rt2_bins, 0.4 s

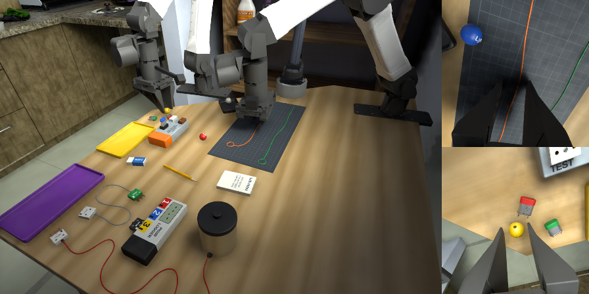R 251 -340 21, 4 -1 -100, 97 -22 4, 32. L 209 -52 15, -11 4 -99, 1 100 4, 32. Camera 864 91 411, -73 -31 -60, -36 93 -4

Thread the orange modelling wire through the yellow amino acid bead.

0 129 128 126 128 128 128 146 128 128 128 127 129 128 146
